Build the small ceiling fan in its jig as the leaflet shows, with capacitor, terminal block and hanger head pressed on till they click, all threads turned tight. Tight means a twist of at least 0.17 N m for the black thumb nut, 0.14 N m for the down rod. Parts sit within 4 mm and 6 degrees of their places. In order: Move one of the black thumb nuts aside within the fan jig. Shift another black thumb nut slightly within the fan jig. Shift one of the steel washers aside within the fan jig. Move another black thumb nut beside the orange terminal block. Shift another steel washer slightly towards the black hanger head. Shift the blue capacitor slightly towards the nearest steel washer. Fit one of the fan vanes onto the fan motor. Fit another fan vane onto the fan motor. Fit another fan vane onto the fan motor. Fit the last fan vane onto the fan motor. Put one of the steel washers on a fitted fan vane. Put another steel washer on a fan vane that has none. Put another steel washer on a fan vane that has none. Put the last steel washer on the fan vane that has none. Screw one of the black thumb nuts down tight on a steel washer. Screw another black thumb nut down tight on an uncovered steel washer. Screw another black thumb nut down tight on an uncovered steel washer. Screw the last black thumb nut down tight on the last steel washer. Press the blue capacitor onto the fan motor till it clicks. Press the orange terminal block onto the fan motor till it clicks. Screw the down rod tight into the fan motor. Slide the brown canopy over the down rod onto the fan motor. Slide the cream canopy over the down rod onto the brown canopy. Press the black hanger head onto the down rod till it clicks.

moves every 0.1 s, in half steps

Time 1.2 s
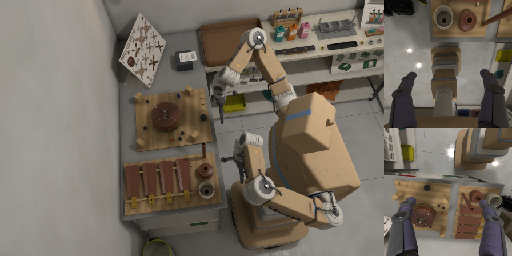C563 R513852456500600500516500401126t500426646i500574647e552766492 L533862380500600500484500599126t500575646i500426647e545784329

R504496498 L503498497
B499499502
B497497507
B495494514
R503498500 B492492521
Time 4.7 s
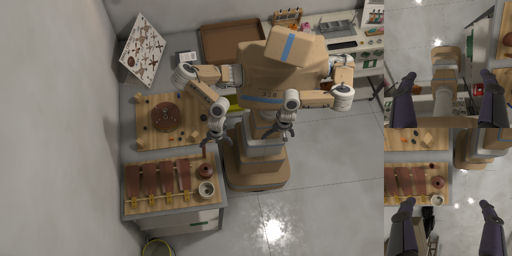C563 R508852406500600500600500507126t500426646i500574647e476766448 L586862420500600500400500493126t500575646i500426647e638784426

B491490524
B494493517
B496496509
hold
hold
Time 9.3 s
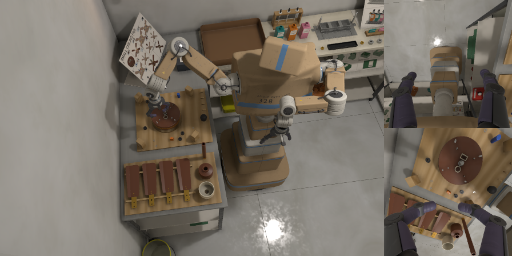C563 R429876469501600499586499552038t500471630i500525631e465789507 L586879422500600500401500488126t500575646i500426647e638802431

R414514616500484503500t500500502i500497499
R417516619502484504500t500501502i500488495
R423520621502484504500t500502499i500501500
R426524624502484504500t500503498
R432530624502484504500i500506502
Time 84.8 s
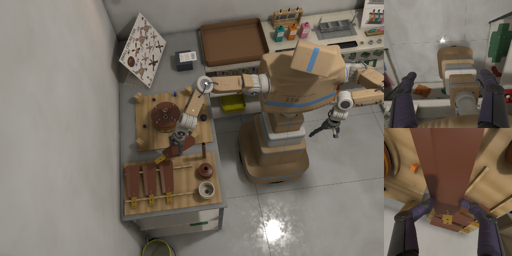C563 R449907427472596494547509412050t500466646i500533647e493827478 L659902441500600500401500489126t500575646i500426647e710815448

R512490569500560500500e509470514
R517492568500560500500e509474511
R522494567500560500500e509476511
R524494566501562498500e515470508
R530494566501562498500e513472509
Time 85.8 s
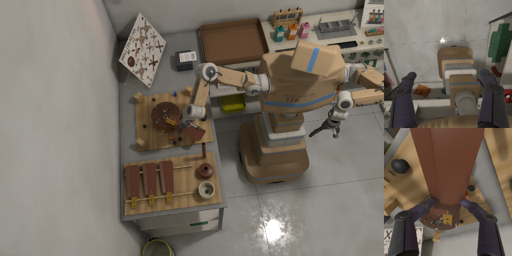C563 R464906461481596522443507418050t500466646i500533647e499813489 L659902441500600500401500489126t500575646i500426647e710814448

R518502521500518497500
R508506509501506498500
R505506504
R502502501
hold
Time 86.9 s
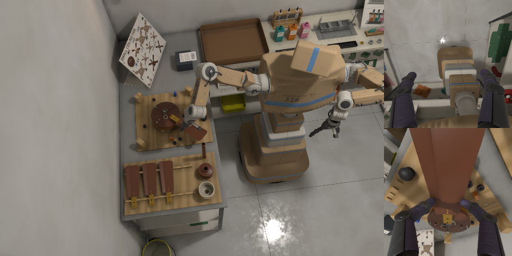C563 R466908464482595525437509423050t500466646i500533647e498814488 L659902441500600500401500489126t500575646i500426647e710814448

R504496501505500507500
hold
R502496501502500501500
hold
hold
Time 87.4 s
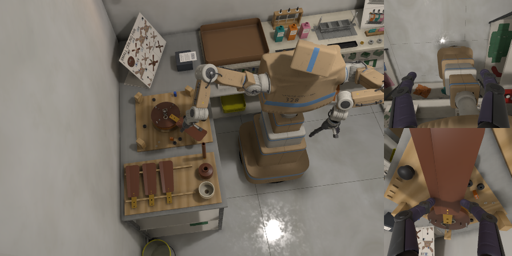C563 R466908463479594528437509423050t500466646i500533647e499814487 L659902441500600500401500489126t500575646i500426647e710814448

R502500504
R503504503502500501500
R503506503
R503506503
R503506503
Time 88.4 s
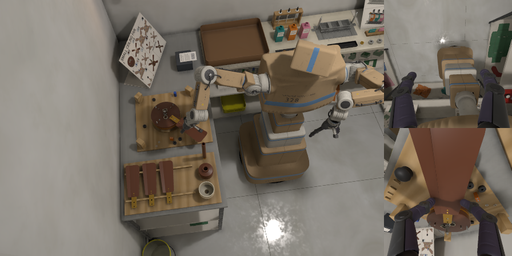C563 R466911463479594528437509423050t500466646i500533647e497816486 L659902441500600500401500489126t500575646i500426647e710814448

R502502504497500497500
R500504503497500497500
R502506504
R503506503
R503506503
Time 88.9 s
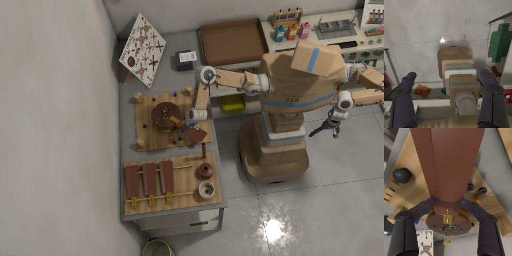C563 R466914464481594527437509423050t500466646i500533647e497817487 L659902441500600500401500489126t500575646i500426647e710814448

hold
hold
hold
R502498501t500513497i500481495
Rt500502500i500494499
Rt500489500i500510500
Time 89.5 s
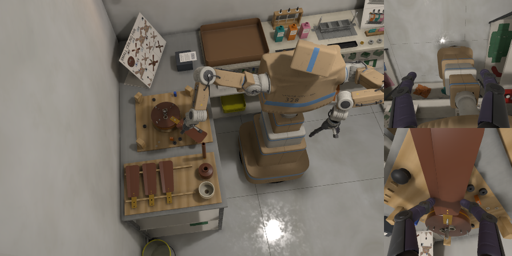C563 R466915464480594527437509423050t500466646i500533647e496817486 L659902441500600500401500489126t500575646i500426647e710814448

Rt500485500i500516500
R503494503t500486500i500517500
R503488503
R503474503i500503500
R502462501500494500500
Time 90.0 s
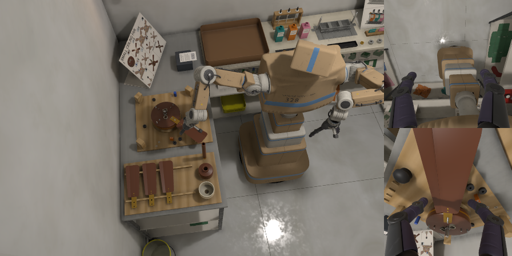C563 R466912464480594527437509423082t500450646i500549647e497816487 L659902441500600500401500489126t500575646i500426647e710814448

R495472493498462499500
R489488485498426499500
R483496480498402499500
R481496476498392499500e511482536
R481498473500384497500e510486540
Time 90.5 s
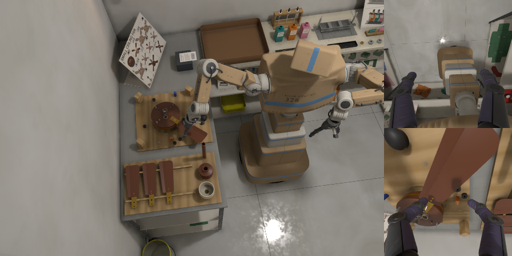C563 R462909458470595509499509400082t500450646i500549647e500811494 L659902441500600500401500489126t500575646i500426647e710814448

R480498474500384497500e507494541
R480498474501386498500
R480498474501384498500
R478500473501384498500
R477502475500384500500
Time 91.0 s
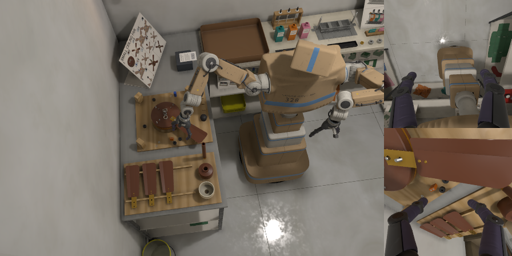C563 R457910450479596480587509451082t500450646i500549647e500811502 L659902441500600500401500489126t500575646i500426647e710815448

R479502476500398500500
R485502481502420501500
R492502491502452501500
R498502499499480502500
hold
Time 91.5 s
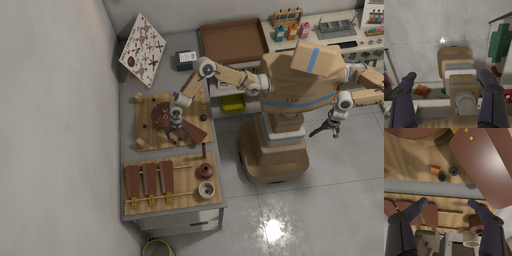C563 R453911445494596473599509510082t500450646i500549647e498815497 L659902441500600500401500489126t500575646i500426647e710815448

hold
hold
R502496501
hold
B504496500
B512490500
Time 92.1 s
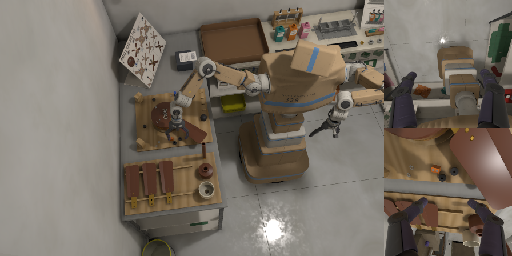C563 R453911445494596472599509510082t500450646i500549647e497815497 L659902440500600500401500489126t500575646i500426647e710815448

B520484500
B528477500
B535471501
B541466501
B544464500
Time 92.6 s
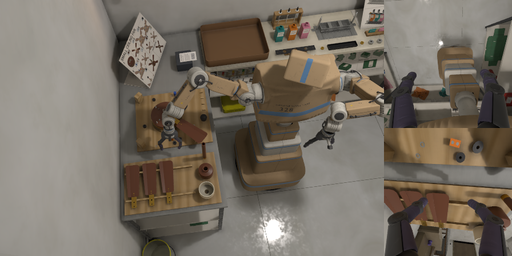C563 R441911427494596472599509510082t500450646i500549647e486815479 L647902423500600500401500489126t500575646i500426647e698815431

B547461500
B547461501
B548460501
B547462500
B541466500
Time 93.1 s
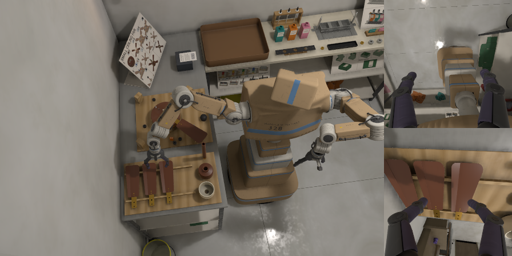C563 R423912399494596472599509510082t500450646i500549647e468815452 L629902395500600500401500488126t500575646i500426647e681815404

B537469500
B531474500
B523482500
B514488501
B506495500
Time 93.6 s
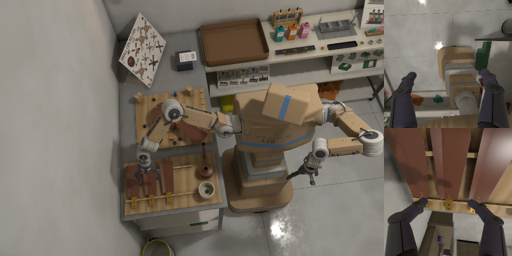C563 R413911383494596472599509510082t500450646i500549647e458814436 L619902379500600500401500488126t500575646i500426647e671814388

hold
hold
hold
hold
R496508502t500503500i500497500
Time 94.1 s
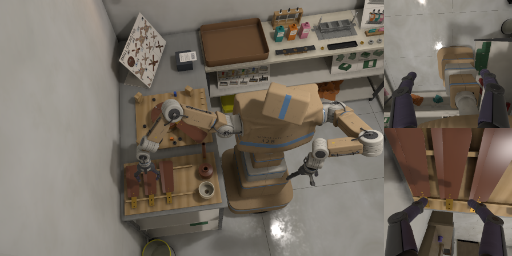C563 R413911383494596472599509510082t500450646i500549647e457815436 L619902379500600500401500489126t500575646i500426647e670815387

R493518505t500509500i500490500
R493530505500502500500t500504500i500497500
R496538505t500508499i500489499
R499544504t500497500i500503500
R499544504
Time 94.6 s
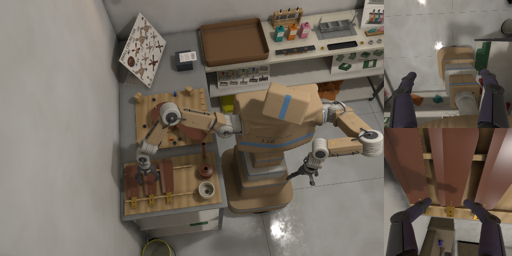C563 R411921384494596472599509509065t500458646i500540647e454821434 L619902379500600500401500489126t500575646i500426647e671815387

R502538501i500506500
R503530503
R503518503
R503510503
R506504502
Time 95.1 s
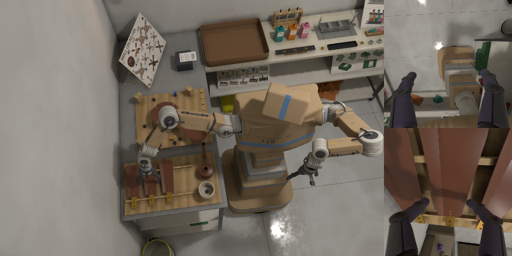C563 R411929384494596472599509509075t500454646i500546647e452826433 L619902379500600500401500488126t500575646i500426647e671815387

R506502502
hold
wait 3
Rt500505500i500495500
R503494503
Rt500505500i500495500
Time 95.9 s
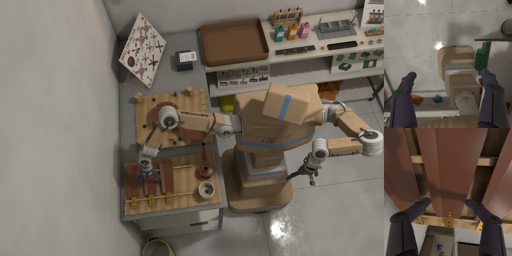C563 R412929384494596472599509509069t500457646i500543647e452826433 L619902379500600500401500488126t500575646i500426647e671815387

Rt500505500i500495500
Rt500505500i500499500
Rt500505500i500501500
Rt500505500
Rt500505500
Rt500505500
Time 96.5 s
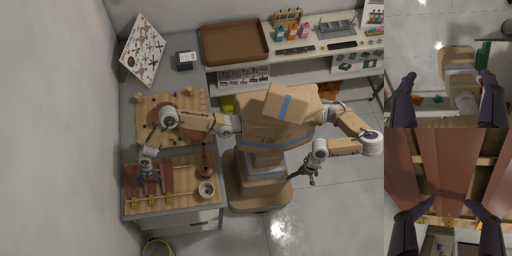C563 R412929384494596472599509509060t500465646i500542647e452826433 L619902379500600500401500488126t500575646i500426647e671815387

Rt500505500
R502500501t500505500
R502500501t500505500
Rt500504499i500494499
Rt500509497i500485498
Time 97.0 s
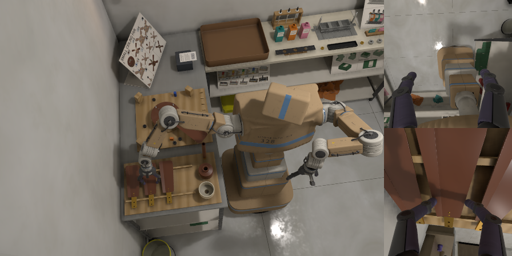C563 R412929384493596472599509509056t500469646i500542647e452826433 L619902379500600500401500488126t500575646i500426647e670815387

Rt500514496i500477497
Rt500514496i500479497
R503498503
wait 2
R502494501
R500490503
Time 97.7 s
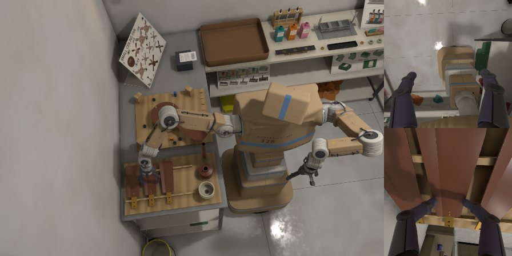C563 R412929384494596472599509509050t500470646i500537646e452826433 L619902379500600500401500488126t500575646i500426647e670815387

R500482503
R502474501
R502466501
R500460506500498500500
R499450520500484500500
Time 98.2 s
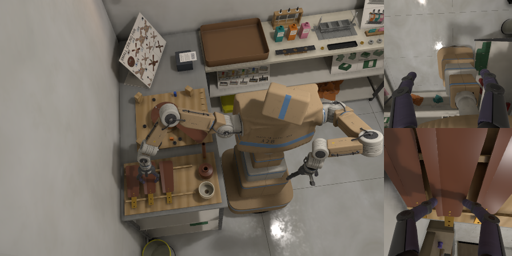C563 R412922384494596472599509510050t500470646i500538647e454822434 L619902379500600500401500488126t500575646i500426647e671815387

R497442537500468500500
R494446553500454500500
R493460563500442500500
R490470569498436499500
R492476570498436499500
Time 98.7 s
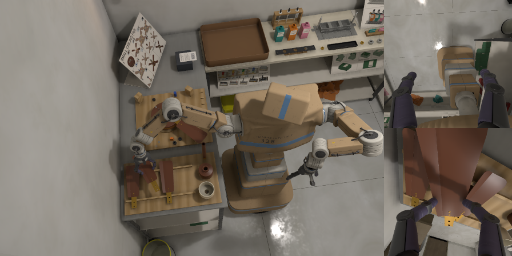C563 R410911398507596472585509552050t500471646i500538647e457816438 L619902379500600500401500489126t500575646i500426647e671815387

R493480571500436500500
R492482570500434500500
R493486568500434500500
R493488568500436500500
R493490568500436500500
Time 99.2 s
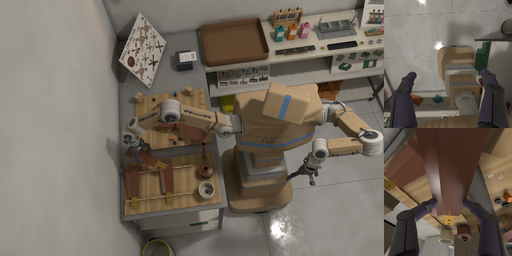C563 R408907416522596481540509591050t500471646i500538647e455819437 L619902379500600500401500489126t500575646i500426647e671815387

R493492568500436500500
R493492568500436500500
R495492570500434500500
R496494568500436500500
R496496568500436500500
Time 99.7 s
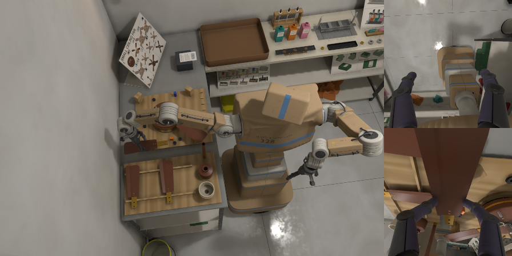C563 R406906435529596496480510598050t500471646i500538647e452825437 L619902379500600500401500489126t500575646i500426647e671815387

R496496568500434500500
R495498567502436501500
R496500565502438501500
R496502563500440500500
R499502544500460500500
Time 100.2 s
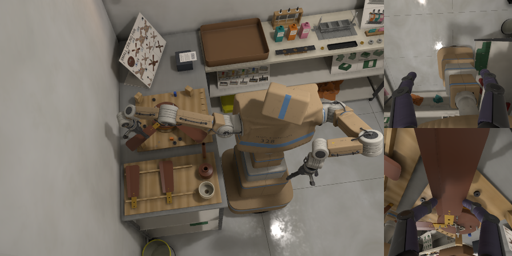C563 R404907453526596513429510570050t500471646i500538647e451828438 L619902379500600500401500488126t500575646i500426647e671815387

R500504521500480500500
R501504508
R503506503
R503502503
hold
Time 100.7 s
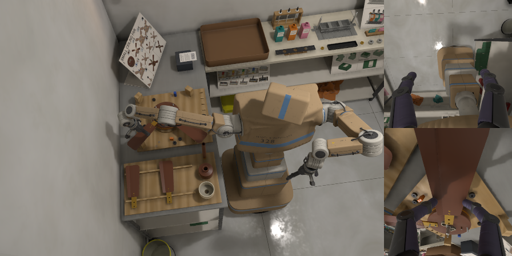C563 R404909456524596515423510563050t500471646i500538647e451829437 L619902379500600500401500488126t500575646i500426647e671815387

hold
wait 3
R503498500
hold
hold
hold
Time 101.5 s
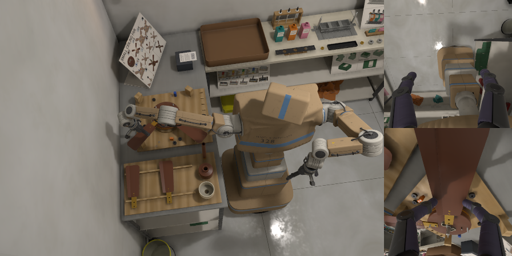C563 R404909455524596515423510563050t500471646i500538647e451830437 L619902379500600500401500488126t500575646i500426647e671815387

R506494502503500500500
R506494502507500498500
R507496504508498497500
R507496504507498498500
R506496502504500498500
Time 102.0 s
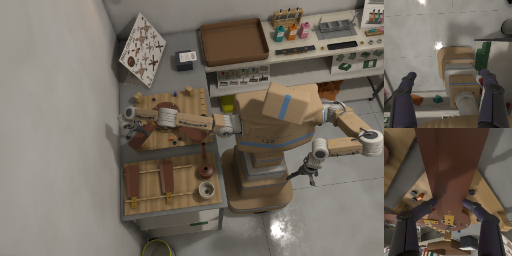C563 R405908456526594521423507563050t500471646i500538647e450830435 L619902379500600500401500488126t500575646i500426647e671815387

R504496501
hold
hold
R503500500502500501500
R503504500
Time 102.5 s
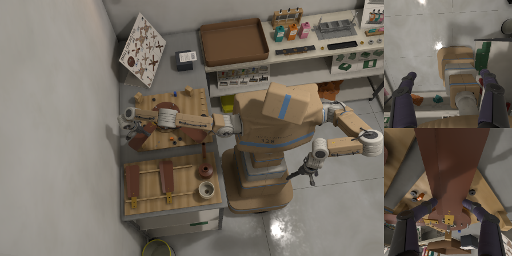C563 R405909456526594522423507563050t500471646i500538647e450830434 L619902379500600500401500488126t500575646i500426647e671815387

R503506503
R503504503
R503506503
R502506501
R502502501
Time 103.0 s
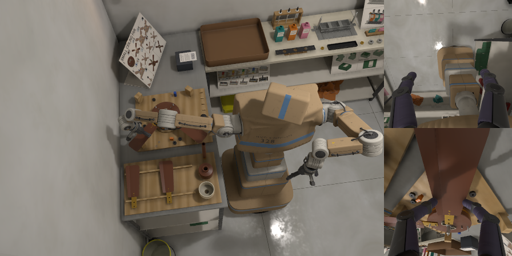C563 R405911456526594522423507563050t500471646i500538647e450831434 L619902379500600500401500489126t500575646i500426647e671815387

R504498501
hold
hold
R502498501
R500502503
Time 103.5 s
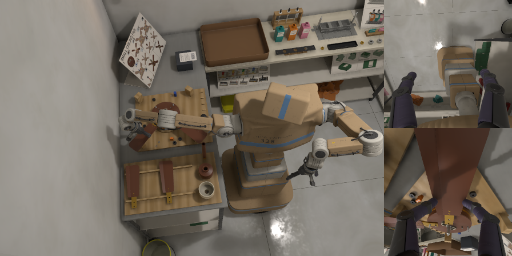C563 R405912456526594522423507563050t500471646i500538647e450831433 L619902379500600500401500488126t500575646i500426647e671815387

R503506503
R503508503
R503506503
R503506503
hold
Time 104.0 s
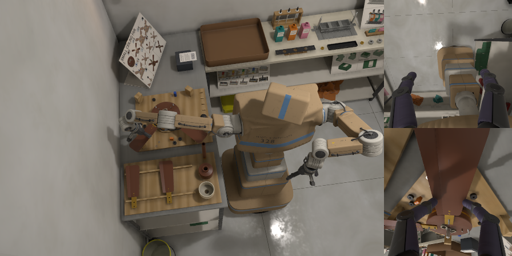C563 R405915456526594522423507563050t500471646i500538647e449833433 L619902379500600500401500488126t500575646i500426647e671815387

hold
hold
R502498501t500511498i500483497
Rt500499500i500494499
Rt500485501i500507500
R504494501t500480500i500512500
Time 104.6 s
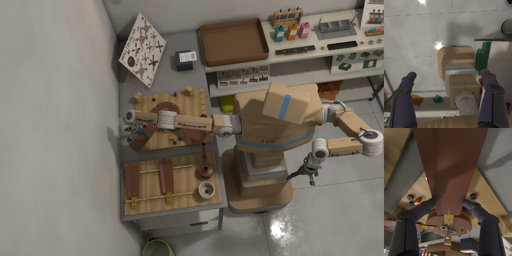C563 R405915456526594522423507563054t500467646i500537646e449833434 L619902379500600500401500488126t500575646i500426647e671815387

R504494501t500482500i500513500
R503490503t500492500i500507500
R503470503t500498500
R503446503
R504416501
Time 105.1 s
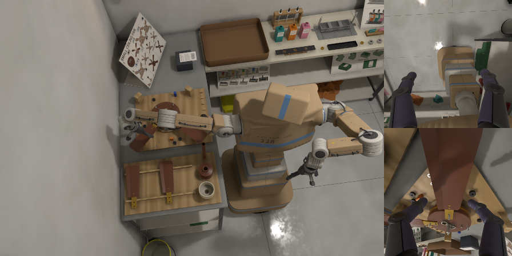C563 R405909456526594522423507563082t500450646i500549647e450830434 L619902379500600500401500488126t500575646i500426647e671815387

R504392501
R503374503
R503368503
R503368503
R503384503
